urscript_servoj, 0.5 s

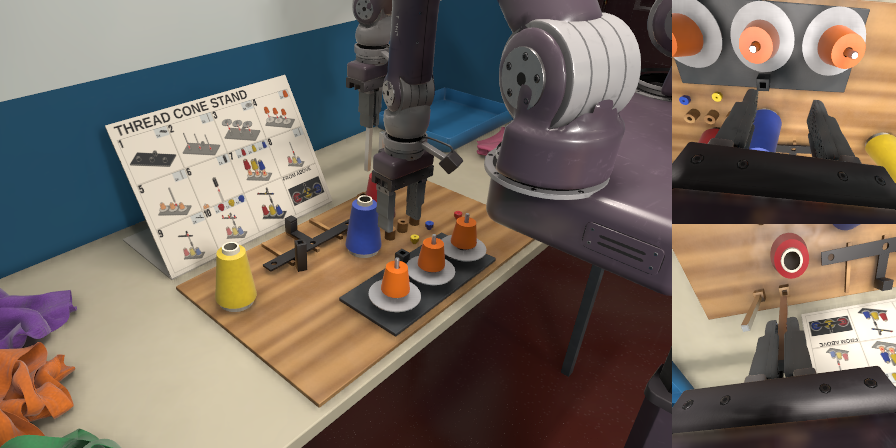R joints -12 52 24 54 1 50 10, 568 -83 214, 0 1 -100, -2 100 1, 9. L joints -21 40 25 113 -1 2 16, 343 80 147, 0 0 -100, 11 99 0, 55. Torso joints 861. Base. Camera -178 746 656, 61 -59 -53, -70 -71 0
servoj([-0.2025, 0.9027, 0.4200, 0.9511, 0.0121, 0.8647, 0.1796]) # right
rq_move(230) # right
servoj([-0.3690, 0.6962, 0.4406, 1.9803, -0.0144, 0.0272, 0.2708]) # left
rq_move(105) # left
set_torso([0.861])
set_base([0.000, 0.000, 0.0000])

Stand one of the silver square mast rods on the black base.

servoj([-0.3101, 0.5102, 0.6052, 1.3349, 0.0102, 0.6974, 0.2887]) # right
rq_move(255) # right
servoj([-0.1234, 0.9108, 0.3264, 1.6887, -0.0153, 0.2183, -0.1849]) # left
